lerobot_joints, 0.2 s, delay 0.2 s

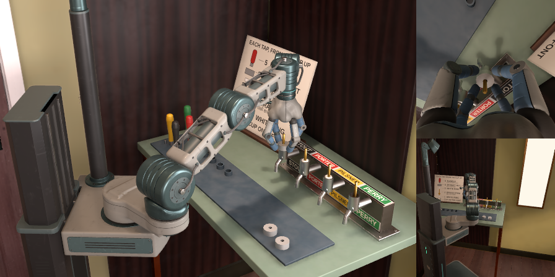R joints 41 -88 55 35 -33 90 52, 505 291 133, 1 0 -100, 88 47 1, 45, tips 0 -32 157, 31 0 157, 0 32 157, -32 0 157. Torso joints 561. Base. Camera 382 -1356 1011, -6 88 -46, 100 6 -2
{"j1.pos": 40.8, "j2.pos": -87.6, "j3.pos": 54.7, "j4.pos": 34.6, "j5.pos": -33.4, "j6.pos": 90.5, "j7.pos": 52.0, "grip.pos": 28, "thumb_x.pos": 0.0, "thumb_y.pos": -31.8, "thumb_z.pos": 157.4, "index_x.pos": 31.4, "index_y.pos": 0.0, "index_z.pos": 157.0, "middle_x.pos": 0.0, "middle_y.pos": 32.0, "middle_z.pos": 157.5, "ring_x.pos": -31.7, "ring_y.pos": 0.0, "ring_z.pos": 157.1, "t1.pos": 561.0, "forward.pos": 0.0, "left.pos": 0.0, "turn_left.pos": 0.0}

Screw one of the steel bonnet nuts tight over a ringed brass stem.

{"j1.pos": 42.4, "j2.pos": -92.3, "j3.pos": 52.7, "j4.pos": 38.1, "j5.pos": -9.0, "j6.pos": 89.3, "j7.pos": -19.5, "grip.pos": 28, "thumb_x.pos": 0.0, "thumb_y.pos": -32.0, "thumb_z.pos": 157.5, "index_x.pos": 30.9, "index_y.pos": 0.0, "index_z.pos": 156.8, "middle_x.pos": 0.0, "middle_y.pos": 31.3, "middle_z.pos": 157.4, "ring_x.pos": -31.8, "ring_y.pos": 0.0, "ring_z.pos": 157.0, "t1.pos": 559.0, "forward.pos": 0.0, "left.pos": 0.0, "turn_left.pos": 0.0}
